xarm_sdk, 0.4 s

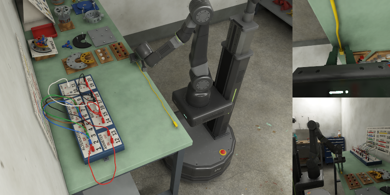R 340 -288 16, -2 -62 -79, 100 -4 0, 19. Base. Camera 826 958 1146, -27 -62 -74, -91 42 -1
arm.set_servo_cartesian([339.8, -288.1, 15.6, -180.0, 38.1, 87.8])
arm.set_gripper_position(145)
base.move(0.0, 0.0, 0.0)

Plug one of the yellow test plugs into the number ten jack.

arm.set_servo_cartesian([339.9, -288.5, 15.3, -180.0, 38.0, 87.9])
arm.set_gripper_position(0)
